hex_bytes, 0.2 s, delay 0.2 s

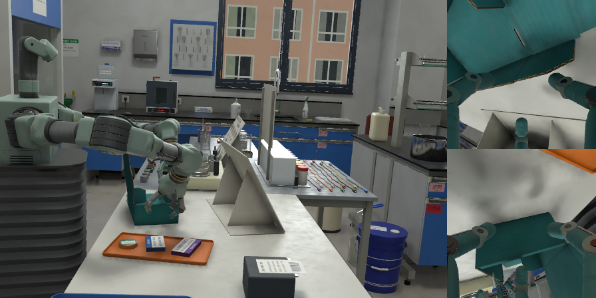R -185 463 1452, -38 81 45, -85 -49 18, 74, tips 0 -45 147, 39 23 146, -39 23 146. L -177 458 1741, 15 87 -47, -25 50 83, 78, tips 0 47 147, 41 -23 147, -41 -23 146. Base. Camera 1389, 1 17 98, 100 -5 0

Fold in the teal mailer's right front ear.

8038037FF8008008007A98008008008008008008008008008047FD7FF800800800749800800800800800800800800800800800800
